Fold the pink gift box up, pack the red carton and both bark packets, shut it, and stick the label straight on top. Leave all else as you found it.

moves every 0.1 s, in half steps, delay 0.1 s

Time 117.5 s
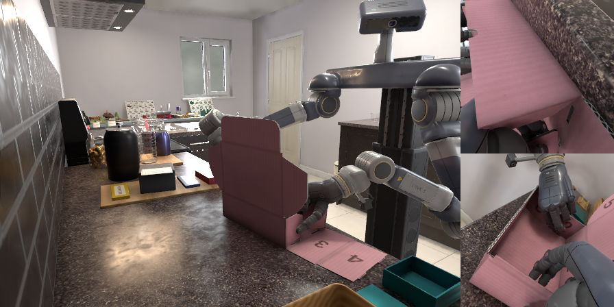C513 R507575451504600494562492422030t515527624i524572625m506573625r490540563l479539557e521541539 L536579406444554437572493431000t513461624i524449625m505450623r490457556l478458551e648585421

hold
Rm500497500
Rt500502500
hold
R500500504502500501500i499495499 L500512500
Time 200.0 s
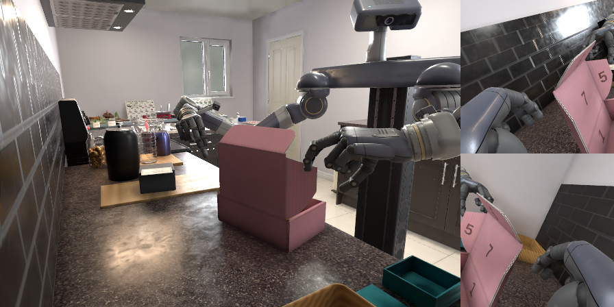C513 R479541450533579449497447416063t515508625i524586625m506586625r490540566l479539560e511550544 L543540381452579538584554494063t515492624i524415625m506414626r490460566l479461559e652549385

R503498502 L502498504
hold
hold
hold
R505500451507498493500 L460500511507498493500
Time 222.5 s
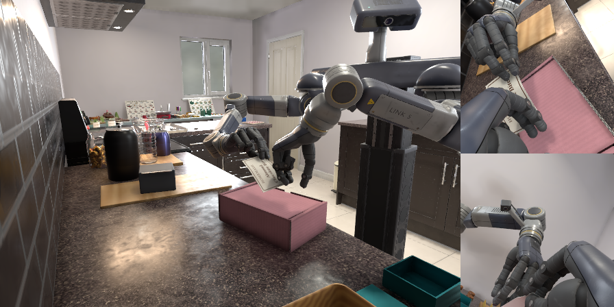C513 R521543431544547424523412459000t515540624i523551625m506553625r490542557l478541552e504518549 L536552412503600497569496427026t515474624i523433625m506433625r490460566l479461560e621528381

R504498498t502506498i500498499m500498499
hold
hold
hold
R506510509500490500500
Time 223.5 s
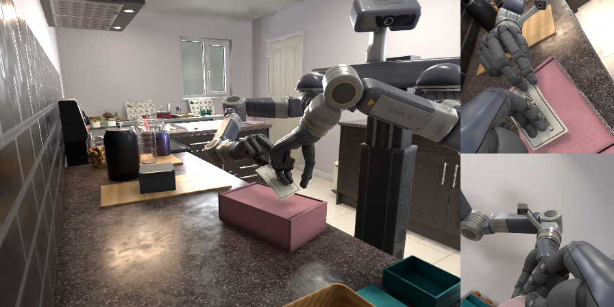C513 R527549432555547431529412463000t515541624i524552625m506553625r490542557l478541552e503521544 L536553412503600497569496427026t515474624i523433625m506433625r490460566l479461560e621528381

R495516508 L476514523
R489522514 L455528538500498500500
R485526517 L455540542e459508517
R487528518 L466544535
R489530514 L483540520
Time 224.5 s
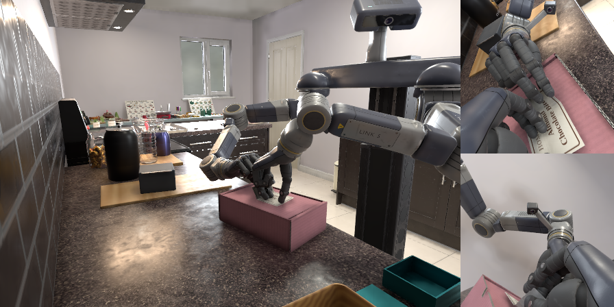C513 R522563438555547431529412463000t516540624i524554626m506553624r490542557l478541552e504529544 L525565421501600498569498428024t515474624i523436624m506434624r490460566l479461560e613534385

Lm500498501
Lt501500500i501494502m500498502
Rt500503499i499496499 Li501493502
R500496496t500501500i500499500m500499500
R500494496t500499500i500501500m500501500 Li502492502m501497502
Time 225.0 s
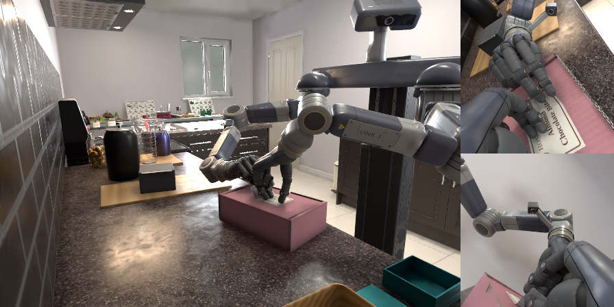C513 R522564438556547431529412463000t516540623i524553626m506553624r490542557l478541552e504529544 L525565421501600498569498428024t515473624i523436625m506434625r490460566l479461560e613534385

R499492497t500498500i500502500m500503500 Li502491502
R500492500t499497500i500503499m500504500
R500494500t499496500i500504500m500505501e497492493 Li501490502m500497502
Rt499493500i500507500m500506501r500499504l500499502
Rt499492500m500506501l501498505 Li501490502
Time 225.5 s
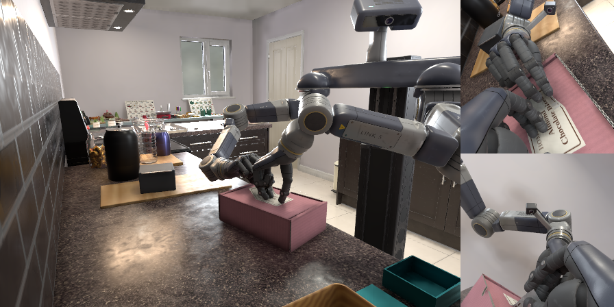C513 R522562438555547431529412463005t516536624i524557625m506556624r490542557l478541552e504528544 L525565421501600498569498428024t515473624i524435625m507433625r490460566l479461560e613534385

R502498501t498492500 Li502489502
Rt498493501r500498504
Rl500500502 Lm500497503
Rr500499503l500500502 Li502488502
Rr500500502
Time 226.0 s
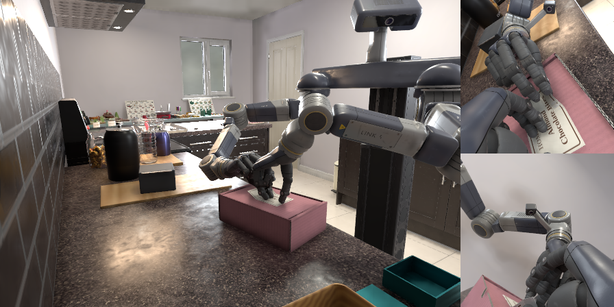C513 R522562438555547431529412463019t515528624i524563626m506562625r490539563l479539557e504527544 L525565421501600498569498428025t515473624i524435625m506433625r490460566l479461560e613534385

Rl500500502
R497500501t499500500r500501501
R494498506r500501501 Lm500496502
R492498509 Li501490501
R487496513t500502500
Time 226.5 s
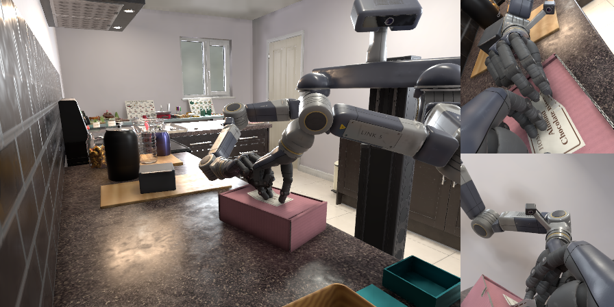C513 R522562438555547431529412463021t514526625i524563626m506562625r490540565l478539559e504527544 L525565421500600498569499428026t515473624i524432626m506433625r490460566l479461560e613534385

R481494519t501503500
R474492526t501504500 Li501494501
R469490530 Li500497501
R468490532t501505499 Li500500501m500503501
R484496518 Li500501500
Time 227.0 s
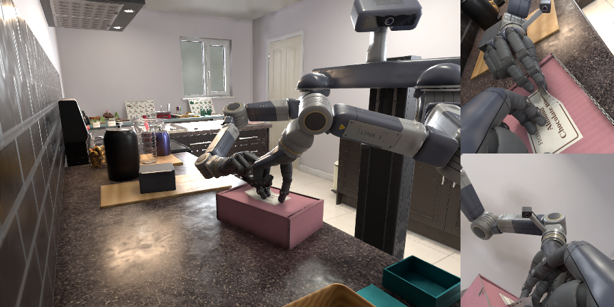C513 R516561444555547431529412463018t515529625i524563626m506562625r490540566l478539559e504526548 L525565422500600499569499428031t515474624i524426626m506429626r490460566l479461560e613534385

Li500502500m500503501
R501500498 Li500503500
Li500504500m500503501
Li499505499m500504501
Li499505499
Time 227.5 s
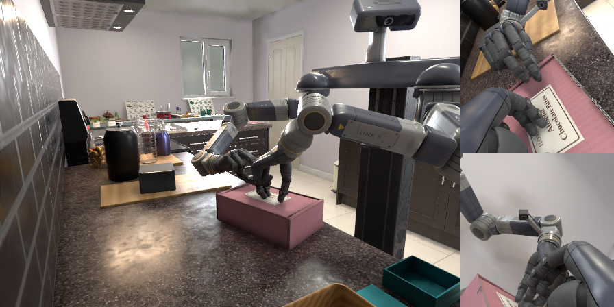C513 R515560446555547431529412463016t515531624i524563626m506562625r490540566l478539559e504526549 L525565422500600499569499428030t515474624i524428627m506430626r490460566l479461560e613534385

R503500495 Li499506499m500504501
R504500493 Li500502500m500504501
hold
Lm500505501
R502498497
Lm500505500
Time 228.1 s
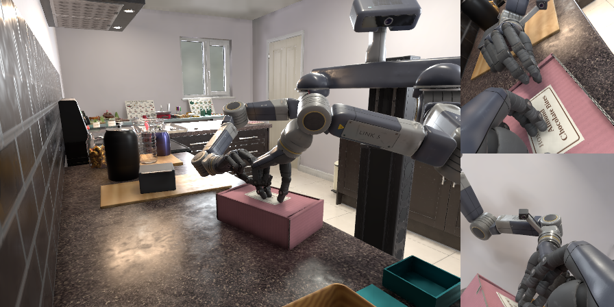C513 R515560445555547431529412463016t515531624i524563626m506562625r490540566l478539559e504526548 L524565422500600498569499428027t515474624i524433626m507431626r490460566l479461560e613534385

Lm500505500
Re504524505
Re509542512
Re512546515
R496494507e513540517 L507516497
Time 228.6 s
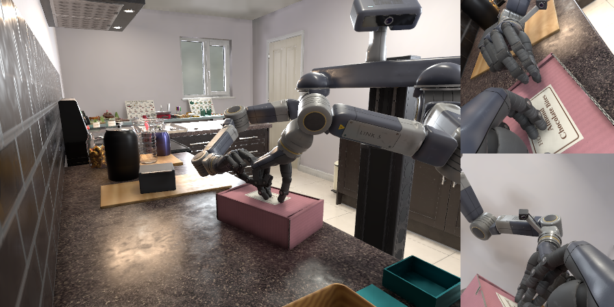C513 R515560445555547431529412463016t515531624i524563626m506562625r490540566l478539559e506532551 L525565422500600499569499428025t515474624i524431626m507435625r490460566l479461560e613534385

R477476526502502501500e511514531 L503502507496496495500i500502499m499500500
R464460543503508502500e507482545 L504490519498494496500
R468460551510518504500 L519488533m500498501
R482470552514528504500 L531492538m500497500
R490476550517532503500 L526506523i500499501e512502496
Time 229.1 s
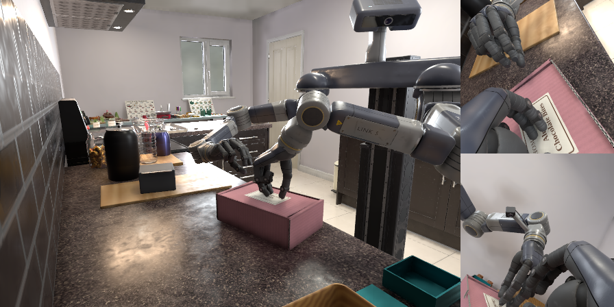C513 R507553455545553428525415454016t515531624i524563626m506562625r490540566l478539559e510528566 L528564427502600498571497430025t515473624i524433625m506434626r490460566l479461560e613534385

R493480545517532503500 L510516506
R492484540517532503500 L501516498
R491486537517532503500
R492484540517532503500 L502498497i500499500m501499501
R492484540517532503500 L493488503m501498501
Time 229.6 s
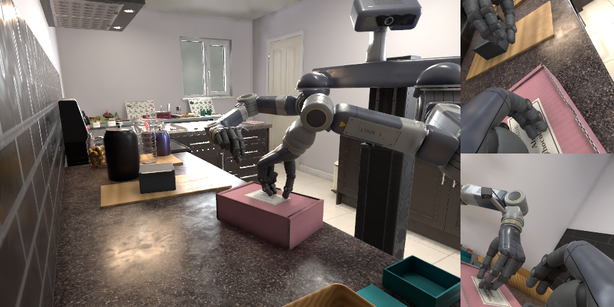C513 R504549466523564427512424436016t515531624i524563626m506562625r490540566l478539559e519518582 L529566429502600498571497430025t515473624i524434625m506434625r490460566l479461560e614534384

R493484538516532505500 L468486529
R495484535514528504500 L456494548
R498490522508516503500 L472508534
L492518509
R502500497 L502518497m500501500e503502499
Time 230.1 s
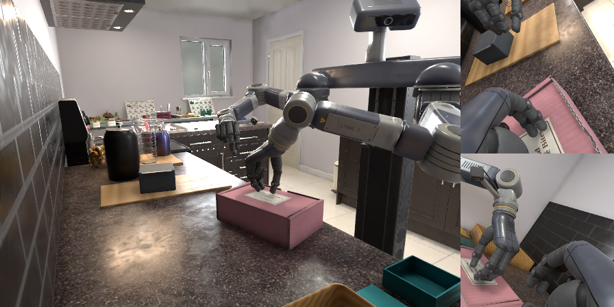C513 R501546474505573432499432427016t515531624i524563626m506562625r490540566l478539559e531506593 L521565436502600498571497430026t515473624i524433625m507433625r490460566l479461560e606533388

L505510496e501496498
L505498496m499499501
L499488490
L479486473
L468494464
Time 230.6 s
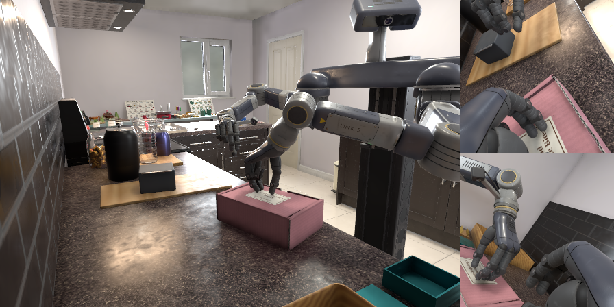C513 R501546474505573432499432427016t515531624i524563626m506562625r490540566l478539559e531507593 L519564433502600498571497430026t515473624i524432625m506432626r490460566l479461560e605531388

L482508477
L497516493
L503516499
L504516498
hold
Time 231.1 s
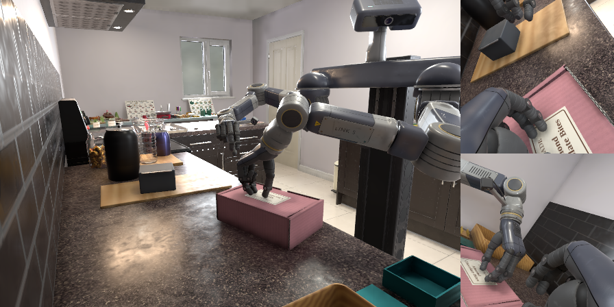C513 R501546474505573432499432427016t515531624i524563626m506562625r490540566l478539559e531507593 L516565430501600498571498430025t515473624i524433625m506434625r490460566l479461560e603532389

Lm501498501
hold
Lt499500500m501497501
Li500498501
Lm501496502
R500498500
hold
Lm500496502
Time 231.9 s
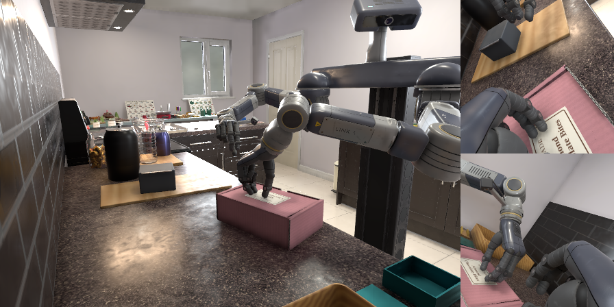C513 R501546474505573432499432427016t515531624i524563626m506562625r490540566l478539559e531507593 L516565430501600499571498430025t515473624i524434625m507434625r490460566l479461560e604532389

R503498499 Li500498501
Li500497501
Rt500499500i500501500m500502500 L505514496t500502500i500495501m500493502
Rt500490500i500510500m500510500 L510494495t500511500i499485501m500483502
Rt500482500i500518500m500518500 L517464492t500513500i499480500m500478501e505476492
L541448483499500506500i500487499m500482500e536480476
L578450469499500513500i500498499m500498499e581500461
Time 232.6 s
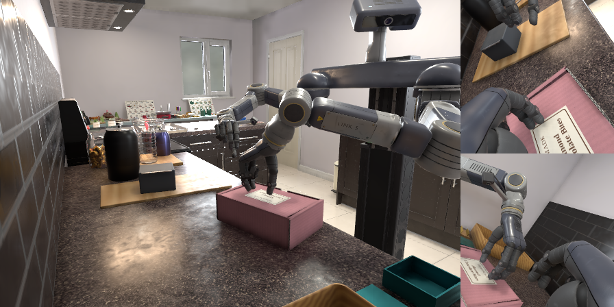C513 R500546474505573432499432427046t515517625i524578626m506578625r490540566l478539559e531506593 L520559428500600498571498430055t515485624i523416626m506413626r490460566l479461560e607529387

L602460457501500517500i501504500m500505499e604518461
Rt500499500 L606464455504502517500m500507499e610528472
L603466456502502515500m500504500e608528482
L600468456502502515500e609528492
L600468456501502517500e607530503
